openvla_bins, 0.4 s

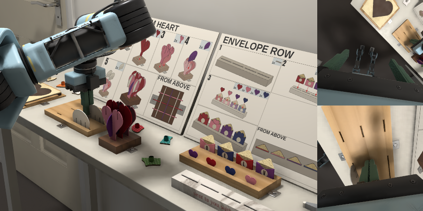R -207 13 1468, 1 93 37, 73 -26 63, 1. L -515 -270 1398, 1 93 38, 95 10 -28, 110. Base. Camera 1400, -1 -93 -38

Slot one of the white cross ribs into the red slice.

128 120 125 128 128 128 0 128 128 128 128 128 128 255 128 128 128
